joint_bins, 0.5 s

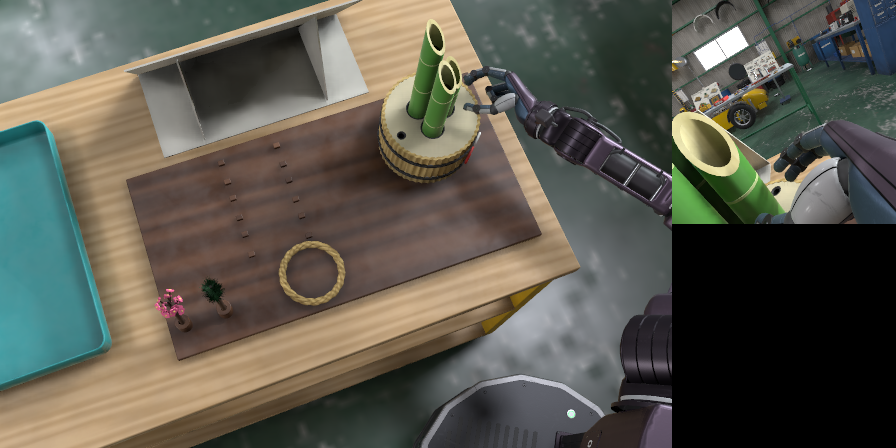R joints 135 135 -131 102 30 -19 108, 350 -594 183, 93 11 -34, 12 -99 0, 37, tips 12 14 104, 20 64 105, 4 65 105, -9 36 47, -18 35 43. Torso joints 629. Base. Camera 457 68 1354, 6 -31 -95, -98 -21 1

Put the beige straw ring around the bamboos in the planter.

106 131 143 135 139 134 127 120 128 128 128 128 128 128 129 128 128 128 127 132 129 127 131 128 128 128 128
